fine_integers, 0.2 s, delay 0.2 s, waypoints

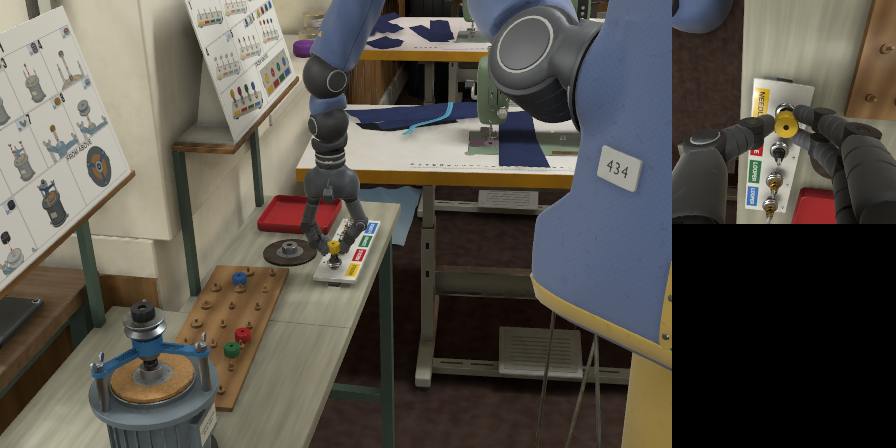R 44 -778 79, -1 0 -100, 68 -73 0, 17, tips 0 -21 176, 15 19 178, -15 19 178. Base. Camera 1063 538 936, -55 -71 -44, -78 63 -4
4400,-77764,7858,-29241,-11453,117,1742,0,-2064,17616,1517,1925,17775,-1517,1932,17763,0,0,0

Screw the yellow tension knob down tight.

4398,-77759,7923,-30889,-5525,109,291,0,290,16560,1517,213,17054,-1517,143,17073,-20,-3,3
